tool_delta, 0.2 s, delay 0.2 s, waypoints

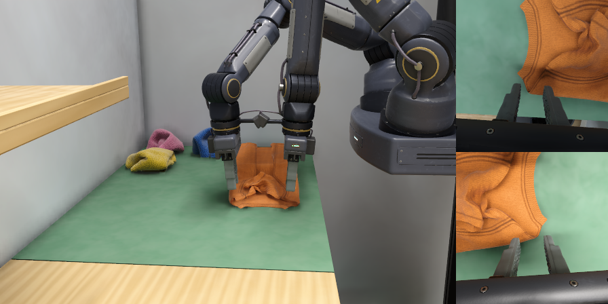R 4 352 1087, 9 100 2, -13 3 -99, 32. L 140 354 1071, -8 100 4, 12 -3 99, 30. Base. Camera 1192, 0 25 97, 100 2 0

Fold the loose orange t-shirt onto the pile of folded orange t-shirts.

R498503535507500503500 L491495533493501499499 B500500500
